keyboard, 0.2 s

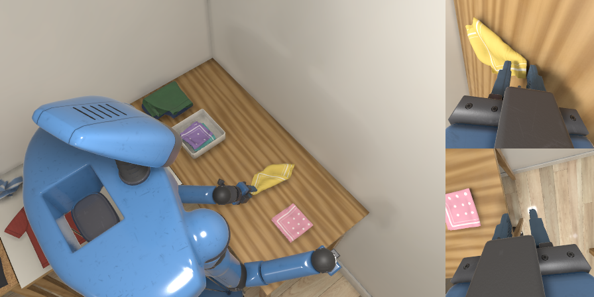R 327 1419 373, 29 92 24, 58 3 -82, 34. L 53 1541 713, 55 74 39, -59 67 -45, 30. Base. Camera 2378, -4 85 52, 100 5 0

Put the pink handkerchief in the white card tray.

L> r1 s1
